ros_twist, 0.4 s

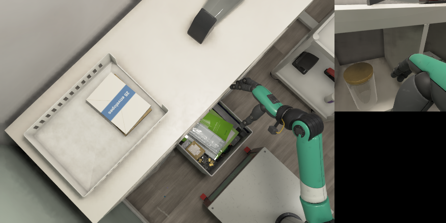R 530 -123 940, 32 42 -85, 82 -57 2, 119, tips 22 -14 152, 30 130 153, 6 130 154. Camera 577 213 2125, 10 -11 -99, -72 -70 0

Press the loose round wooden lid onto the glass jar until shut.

finished: true
